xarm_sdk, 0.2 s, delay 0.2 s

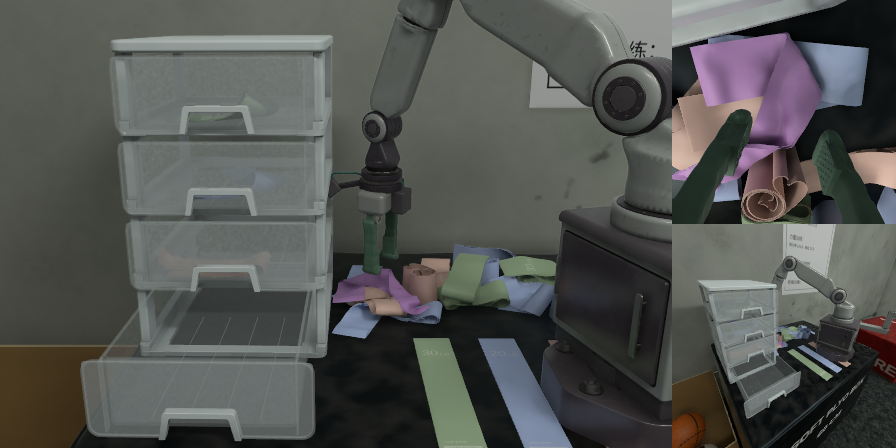R 192 -401 664, -3 -8 -100, -70 -71 8, 50. Camera 521 572 1027, -24 -93 -29, -97 25 0
arm.set_servo_cartesian([191.6, -400.6, 663.6, 175.6, -1.7, -44.3])
arm.set_gripper_position(427)

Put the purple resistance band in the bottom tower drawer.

arm.set_servo_cartesian([189.0, -404.0, 631.0, 174.0, -1.2, -44.2])
